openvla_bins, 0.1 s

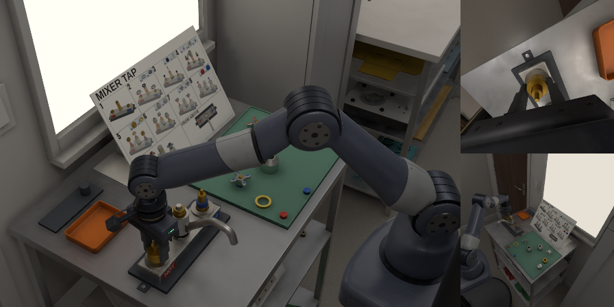R -164 215 1270, 0 76 65, -76 -43 49, 39. Base. Camera 1917, 1 -76 -65

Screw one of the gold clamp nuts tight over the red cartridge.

128 128 128 129 159 155 52 128 128 128
